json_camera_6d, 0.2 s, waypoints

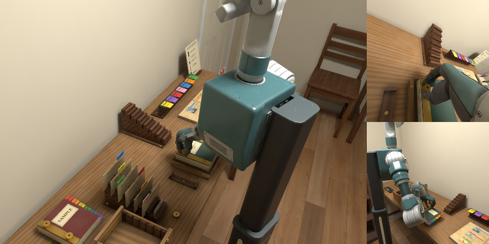R 0 119 1301, -10 80 60, -58 -53 61, 15, tips 13 31 124, 23 59 125, 6 63 125, -10 43 56, -22 42 51. Base. Camera 955, 9 -79 -60
{"arm": {"position": [0.000, 0.119, 1.301], "rotation": [-0.807, 0.289, -0.516, -0.583, -0.533, 0.614], "gripper": 0.015, "thumb": [0.013, 0.031, 0.124], "index": [0.023, 0.059, 0.125], "middle": [0.006, 0.063, 0.125], "ring": [-0.010, 0.043, 0.056], "little": [-0.022, 0.042, 0.051]}, "base": [0.000, 0.000, 0.000]}

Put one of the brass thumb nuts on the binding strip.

{"arm": {"position": [0.001, 0.119, 1.302], "rotation": [-0.802, 0.296, -0.519, -0.589, -0.530, 0.610], "gripper": 0.018, "thumb": [0.013, 0.029, 0.124], "index": [0.023, 0.061, 0.125], "middle": [0.006, 0.064, 0.125], "ring": [-0.010, 0.043, 0.056], "little": [-0.021, 0.041, 0.052]}, "base": [0.000, 0.000, 0.000]}
